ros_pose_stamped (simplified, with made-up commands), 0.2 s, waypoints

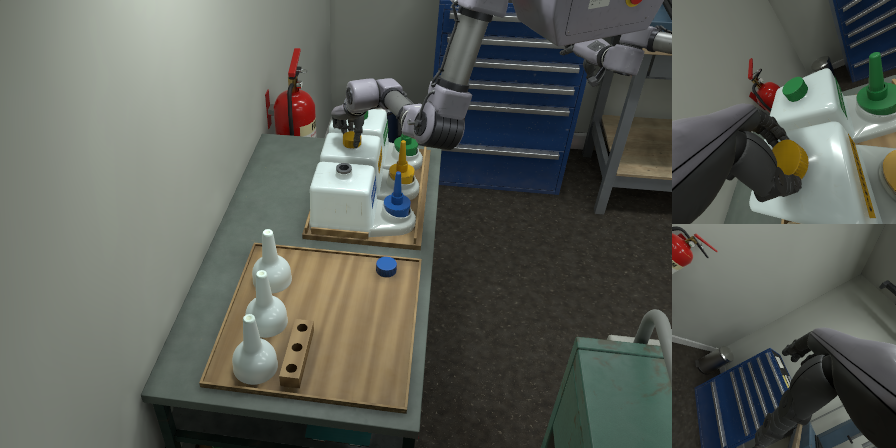R 309 -300 329, 56 -32 -77, 83 26 49, 96, tips 15 -12 123, 26 105 124, 5 106 125, -16 106 122, -40 102 103. L 390 378 193, 0 1 -100, -100 3 0, 44, tips 15 -17 124, 23 -77 125, 5 -76 125, -12 -42 56, -28 -40 51. Base. Camera -1146 997 1234, 73 -27 -63, -36 -93 -1
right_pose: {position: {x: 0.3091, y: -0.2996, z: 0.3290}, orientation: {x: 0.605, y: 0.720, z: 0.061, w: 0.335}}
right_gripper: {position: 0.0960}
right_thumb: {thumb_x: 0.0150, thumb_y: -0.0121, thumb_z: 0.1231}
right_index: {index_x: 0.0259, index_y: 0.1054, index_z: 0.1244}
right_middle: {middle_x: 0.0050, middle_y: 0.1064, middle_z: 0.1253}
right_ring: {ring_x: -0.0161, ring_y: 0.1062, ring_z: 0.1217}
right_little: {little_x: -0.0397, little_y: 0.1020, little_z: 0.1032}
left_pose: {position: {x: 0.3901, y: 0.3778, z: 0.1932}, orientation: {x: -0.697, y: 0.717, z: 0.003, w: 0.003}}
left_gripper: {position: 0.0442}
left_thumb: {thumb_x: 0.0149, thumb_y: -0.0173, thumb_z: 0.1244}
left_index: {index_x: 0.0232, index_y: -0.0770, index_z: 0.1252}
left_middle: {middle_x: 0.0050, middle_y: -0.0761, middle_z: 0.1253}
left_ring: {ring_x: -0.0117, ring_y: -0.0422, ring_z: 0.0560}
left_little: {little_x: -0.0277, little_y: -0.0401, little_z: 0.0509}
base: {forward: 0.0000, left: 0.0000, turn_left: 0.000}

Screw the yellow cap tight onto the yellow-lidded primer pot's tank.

right_pose: {position: {x: 0.3091, y: -0.3002, z: 0.3294}, orientation: {x: 0.605, y: 0.719, z: 0.060, w: 0.336}}
right_thumb: {thumb_x: 0.0150, thumb_y: -0.0120, thumb_z: 0.1231}
right_ring: {ring_x: -0.0161, ring_y: 0.1062, ring_z: 0.1218}
left_pose: {position: {x: 0.3888, y: 0.3771, z: 0.1912}, orientation: {x: -0.619, y: 0.786, z: 0.001, w: 0.000}}
left_gripper: {position: 0.0297}
left_thumb: {thumb_x: 0.0189, thumb_y: -0.0577, thumb_z: 0.1103}
left_index: {index_x: 0.0213, index_y: -0.0548, index_z: 0.1202}
left_middle: {middle_x: 0.0050, middle_y: -0.0550, middle_z: 0.1183}
left_ring: {ring_x: -0.0116, ring_y: -0.0424, ring_z: 0.0557}
left_little: {little_x: -0.0273, little_y: -0.0395, little_z: 0.0513}
base: {forward: -0.0001, left: -0.0002, turn_left: 0.000}
